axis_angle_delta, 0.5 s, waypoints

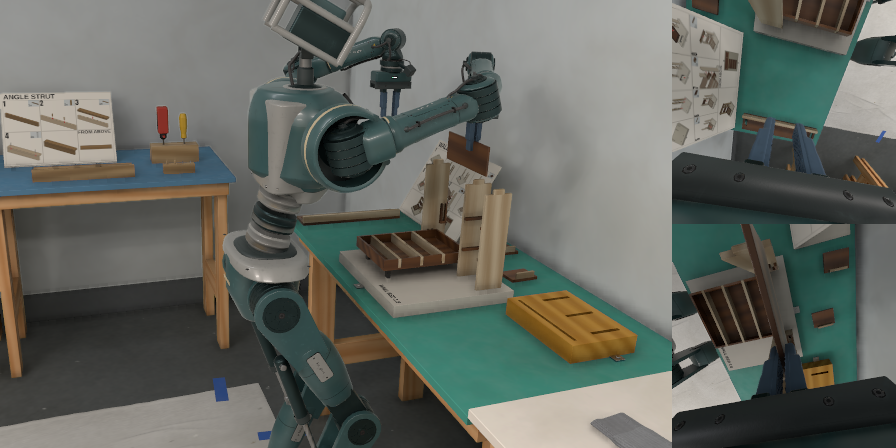R 499 24 355, 0 0 -100, 100 -1 0, 5. L 400 330 390, 0 0 -100, -100 2 0, 24. Base. Camera -489 -1543 744, 35 88 -32, 93 -35 3

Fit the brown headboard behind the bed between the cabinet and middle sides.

right position: 0.1 0.0 -12.2; rotation: 0.90 0.16 0.40 0.1; gripper: 0.0
left position: 0.0 0.0 0.0
base: 0.0 0.0 0.0
